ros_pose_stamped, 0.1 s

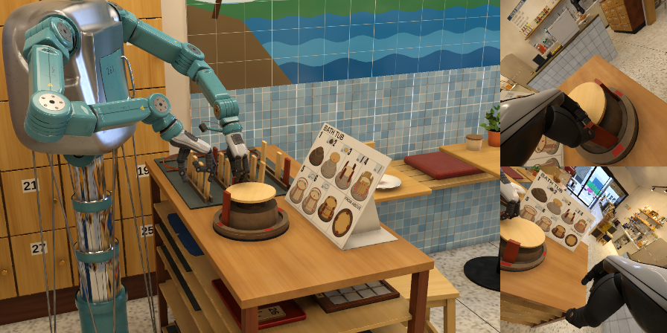R 405 -265 262, 0 0 -100, 99 14 0, 34, tips 15 13 124, 16 80 125, 6 44 75. L 461 82 141, -3 4 -100, -58 82 5, 6, tips 15 -37 124, 21 -57 125, 4 -58 125. Base. Camera 736 -1860 864, -11 94 -33, 99 11 -1
right_pose: {position: {x: 0.4048, y: -0.2649, z: 0.2624}, orientation: {x: -0.657, y: -0.754, z: 0.000, w: 0.001}}
right_gripper: {position: 0.0339}
right_thumb: {thumb_x: 0.0152, thumb_y: 0.0130, thumb_z: 0.1241}
right_index: {index_x: 0.0155, index_y: 0.0803, index_z: 0.1253}
right_middle: {middle_x: 0.0061, middle_y: 0.0435, middle_z: 0.0748}
left_pose: {position: {x: 0.4614, y: 0.0823, z: 0.1407}, orientation: {x: 0.303, y: -0.953, z: -0.023, w: 0.006}}
left_gripper: {position: 0.0058}
left_thumb: {thumb_x: 0.0152, thumb_y: -0.0365, thumb_z: 0.1245}
left_index: {index_x: 0.0207, index_y: -0.0572, index_z: 0.1251}
left_middle: {middle_x: 0.0035, middle_y: -0.0575, middle_z: 0.1250}
base: {forward: 0.0000, left: 0.0000, turn_left: 0.000}

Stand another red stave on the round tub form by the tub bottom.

right_pose: {position: {x: 0.4052, y: -0.2648, z: 0.2623}, orientation: {x: -0.657, y: -0.754, z: 0.000, w: 0.001}}
right_gripper: {position: 0.0338}
right_thumb: {thumb_x: 0.0154, thumb_y: 0.0129, thumb_z: 0.1241}
right_index: {index_x: 0.0151, index_y: 0.0799, index_z: 0.1254}
right_middle: {middle_x: 0.0061, middle_y: 0.0435, middle_z: 0.0751}
left_pose: {position: {x: 0.4612, y: 0.0820, z: 0.1347}, orientation: {x: 0.303, y: -0.953, z: -0.023, w: 0.006}}
left_gripper: {position: 0.0000}
left_thumb: {thumb_x: 0.0164, thumb_y: -0.0510, thumb_z: 0.1192}
left_index: {index_x: 0.0206, index_y: -0.0484, index_z: 0.1220}
left_middle: {middle_x: 0.0040, middle_y: -0.0526, middle_z: 0.1231}
base: {forward: -0.0001, left: -0.0002, turn_left: 0.000}
